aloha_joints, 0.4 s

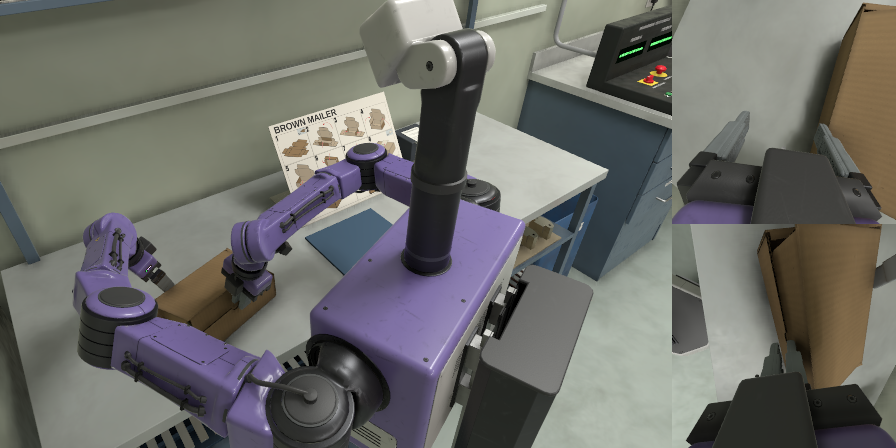R joints 82 24 89 111 -83 -108 35, 455 -8 96, 33 -2 -95, 94 -5 33, 10. L joints 96 13 64 52 -40 -60 -46, 688 49 91, 22 -37 -90, -97 -4 -22, 94. Torso joints 789. Base. Camera -123 469 856, 45 -65 -61, -83 -56 -1
[1.669, 0.230, 1.111, 0.901, -0.693, -1.051, -0.805, 0.99, 1.427, 0.421, 1.557, 1.945, -1.447, -1.890, 0.618, 0.11, 0.789, 0.000, 0.000, 0.000]

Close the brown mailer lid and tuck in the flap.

[1.665, 0.228, 1.110, 0.898, -0.694, -1.048, -0.807, 1.00, 1.516, 0.412, 1.645, 1.870, -1.165, -1.980, 0.575, 0.11, 0.790, 0.000, 0.000, 0.000]
